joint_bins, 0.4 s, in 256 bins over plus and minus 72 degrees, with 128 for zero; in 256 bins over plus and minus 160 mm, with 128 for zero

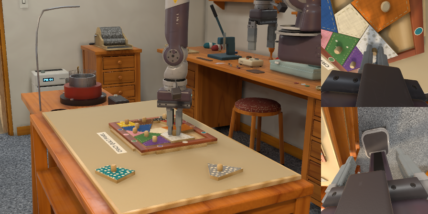R joints -29 19 15 117 0 29 29, 349 -26 1103, 0 0 -100, 0 -100 0, 94. L joints 39 53 24 101 -1 2 -88, 318 401 889, 0 0 -100, -76 -64 0, 13. Torso joints 863. Base. Camera -590 1209 1281, 74 -62 -26, -64 -77 0

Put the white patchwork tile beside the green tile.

128 128 128 128 128 128 128 255 128 129 128 127 127 127 128 0 128 128 128 128
